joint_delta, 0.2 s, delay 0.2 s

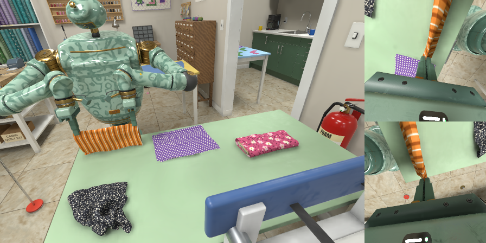R joints 73 35 -67 127 122 -137 46, 399 -129 932, 10 0 -99, 99 -1 10, 2. L joints 76 33 -71 126 119 -133 45, 400 111 930, 11 0 -99, -99 1 -11, 2. Torso joints 290. Base. Camera 1131 165 1338, -84 19 -51, 25 97 -5

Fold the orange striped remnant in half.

R466458532324536491380501 L471462525322538505368502 B500500500
